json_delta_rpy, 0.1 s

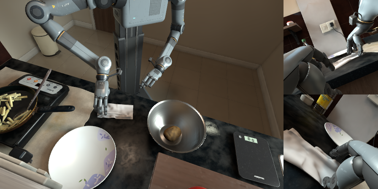R 392 -361 880, 22 -10 -97, 85 -47 24, 56, tips 17 33 123, 29 107 123, 6 105 123, -17 93 119. L 356 -111 884, 18 -68 -71, -57 52 -64, 27, tips 17 -16 124, 26 -76 125, 6 -44 75, -13 -40 67. Camera 883 -445 1577, -53 33 -78, 45 89 7

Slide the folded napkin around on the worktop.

{"right": {"position": {"x": 0.7, "y": -0.4, "z": -0.8}, "rotation": {"roll": 1.4, "pitch": 2.8, "yaw": 0.0}, "grip": 0.61, "middle": {"middle_x": 0.0, "middle_y": 1.2, "middle_z": 0.3}, "ring": {"ring_x": -0.1, "ring_y": 1.4, "ring_z": 0.4}}}
